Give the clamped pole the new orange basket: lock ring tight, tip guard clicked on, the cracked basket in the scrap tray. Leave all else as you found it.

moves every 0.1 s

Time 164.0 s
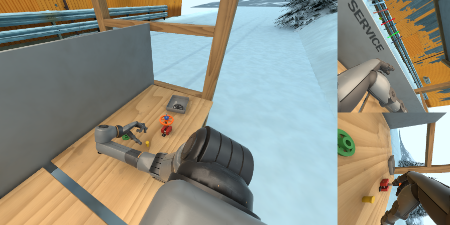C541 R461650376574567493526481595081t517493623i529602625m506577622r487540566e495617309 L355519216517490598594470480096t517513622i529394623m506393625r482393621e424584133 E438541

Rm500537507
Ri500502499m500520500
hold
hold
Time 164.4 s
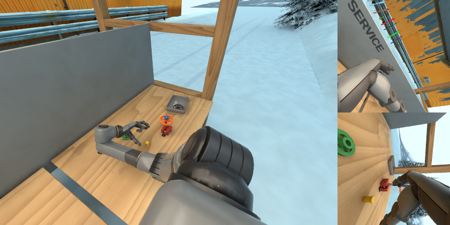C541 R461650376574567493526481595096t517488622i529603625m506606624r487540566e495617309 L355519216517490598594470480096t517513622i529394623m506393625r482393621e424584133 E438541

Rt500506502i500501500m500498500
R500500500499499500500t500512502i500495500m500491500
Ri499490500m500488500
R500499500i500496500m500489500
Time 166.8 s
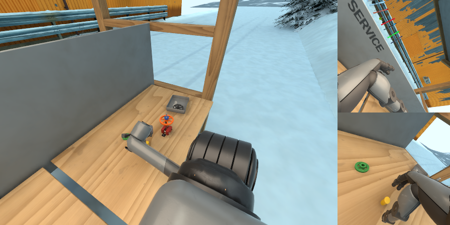C541 R465657373500600500500500600075t517501624i528592625m506593624r487540567e534625292 L355519216517490598594470480096t517513622i529394623m506393625r482393621e424584133 E438541

R499507502t500502500i500499500m500497500
R499515503t500508500i499493500m500491500
R499522503t500511500i499490500m500488500
R500526502t500511500i499490500m500488500
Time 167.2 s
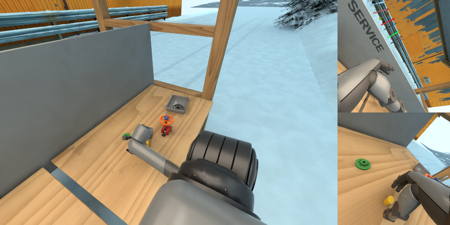C541 R465664375500600500500500600058t517509624i527585625m506583625r487540567e534626292 L355519216517490598594470480096t517513622i529394623m506393625r482393621e424584133 E438541

R500522501t500510500i499490500m500488500
R500514500t500510500i499489500m500488500
R500507500t500509500i499488500m500488500
Rt500509500i499487500m500488500
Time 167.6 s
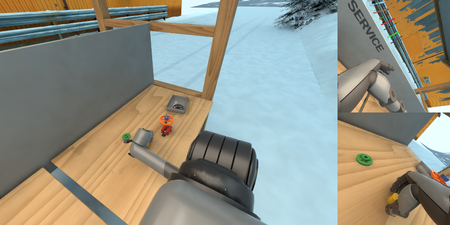C541 R465670375500600500500500600035t517520624i526573625m506570625r487540567e533626291 L355519216517490598594470480096t517513622i529394623m506393625r482393621e424584133 E438541

Rt500510500i499486500m500488500
Rt500511500i499492500m500495500
Rt500511500i499493499m500495500
Rt500502499i500495499m500497499r500500499
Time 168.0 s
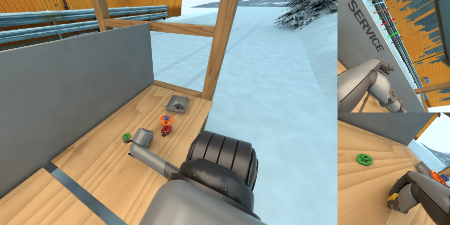C541 R465670375500600500500500600011t517532624i525559625m506560625r487540567e533626291 L355519216517490598594470480096t517513622i529394623m506393625r482393621e424584133 E438541

Rt501505498i499493498m500493498r500500498
Rt501509496i499493498m500491497r500500497
Ri500496499m500494498r500500497
Rt500507498i500498499m500496498r500500497
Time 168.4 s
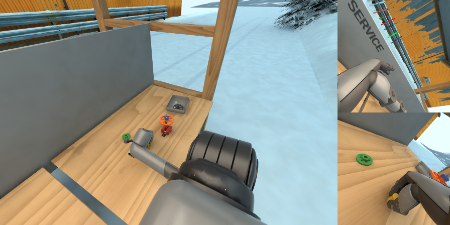C541 R465670375500600500500500600009t517531623i524556624m506557625r487540564e533626291 L355519216517490598594470480096t517513622i529394623m506393625r482393621e424584133 E438541

R500498500r500500497
R500492500500501500500r500500497
R501484501r500500497
R507471504504502502500
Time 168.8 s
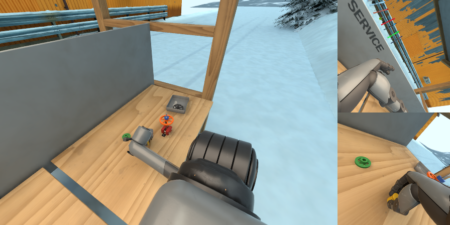C541 R465665375500600501501499600010t517531623i524557624m506558625r487540560e533626291 L355519216517490598594470480096t517513622i529394623m506393625r482393621e424584133 E438541

R513460508509503505500r500501497e514498497
R516457509513503507500e519497494
R517459509515503507500e520497491
R517458510514503506500t500508498i500497499m500495498r500501499
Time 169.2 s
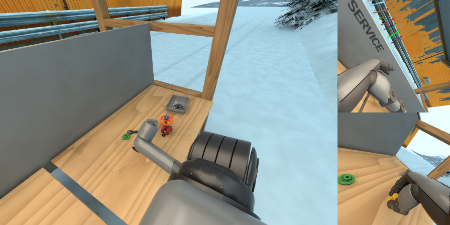C541 R472646380490597520507480598010t517531623i524557624m506558625r487541558e540625289 L355519216517490598594471480096t517513622i529394623m506393625r482393621e424584133 E438541

R518455512512503505500t500510497i500496499m500494497
R521455516504504501500t500508498i500497499m500495498r500501499
R524459521496504497500t501509497i500496499m500494497r500501499
R527470526489503495500t501508498i500497499m500495498e492494538
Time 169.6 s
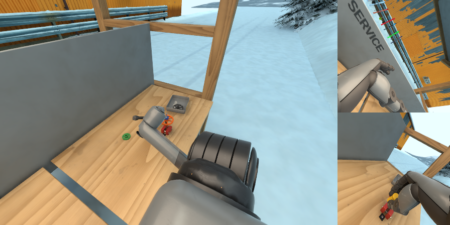C541 R480629387491596525512476596009t517531623i524556624m506558624r486542557e542624293 L355519216517490598594470480096t517513622i529394623m506393625r482393621e424584133 E438541

R530481529485503494500t501507498e492491542
R533489530484503494500t501509498
R533495529486503495500t500510497i500496499m500494497
R526498522491503498500
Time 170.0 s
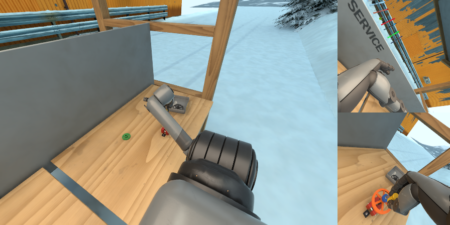C541 R495624399500600502515498599009t517531623i524556624m506558624r486543556e539619309 L355519216517490598594470480096t517513622i529394623m506393625r482393621e424584132 E438541

R517498514496502499500t501511497i500494499m500492497
R509499507t501509498i500496499m500493498
Rt501507499m500494498
Rt500508498
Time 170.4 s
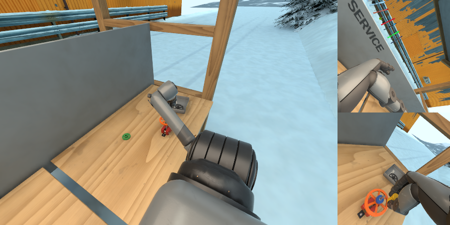C541 R499624402500600500516500599009t517531623i524555625m506557625r486543556e539618312 L355519216517490598594470480096t517513622i529394623m506393625r482393621e424584133 E438541

Ri500497499
R499501500t501511497m500494497
R496502503501500501500t501513496i500495498m500492496
R493503506t501514496
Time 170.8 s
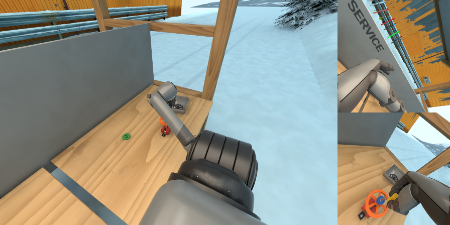C541 R498624403500600500516500599009t517531623i524555624m506557625r486543556e539618312 L355519216517490598594470480096t517513622i529394623m506393625r482393621e424584133 E438541

R492504506501500501500t501515496i500494498m500491496
R493505505502500501500
R496505503
R498505501
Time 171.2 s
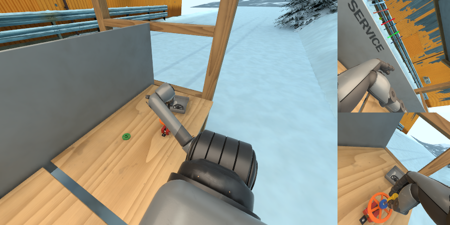C541 R495626405499600502516498599008t517532623i524556625m506557625r486543556e537618312 L355519216517490598594470480096t517513622i529394623m506393625r482393621e424584133 E438541

R499506501
R500507500t501513496
R501505500
R500502500500500501500t501512496
